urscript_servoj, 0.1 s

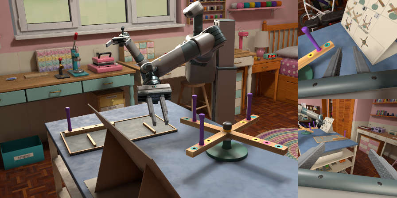R joints 52 29 -2 100 -71 85 -26, 617 -166 292, 13 99 -10, 99 -13 -5, 128. L joints 13 112 -41 82 52 -68 -77, 304 1021 155, -16 85 -50, 98 18 0, 32. Torso joints 518. Base. Camera 292 2027 548, 5 -95 -29, -100 -4 -4
servoj([0.9006, 0.5014, -0.0343, 1.7436, -1.2424, 1.4797, -0.4593]) # right
rq_move(0) # right
servoj([0.2257, 1.9583, -0.7185, 1.4322, 0.9028, -1.1902, -1.3376]) # left
rq_move(192) # left
set_torso([0.518])
set_base([0.000, 0.000, 0.0000])

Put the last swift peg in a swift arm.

servoj([0.2071, 1.9400, -0.6414, 1.5074, 0.8293, -1.1020, -1.3983]) # left
set_base([0.000, 0.000, 0.0002])
